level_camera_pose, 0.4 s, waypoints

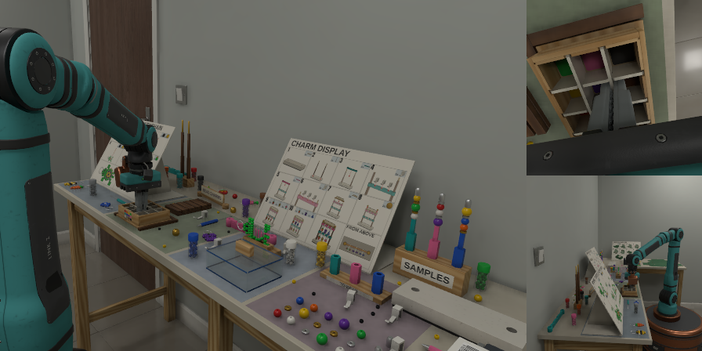R -352 399 1131, 0 100 0, -72 0 -70, 2. Base. Camera 1233, 1 23 97, 100 -5 0
R412600533500600500428500430002 B500500500

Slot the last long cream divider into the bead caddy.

R412599533500600500428500430014
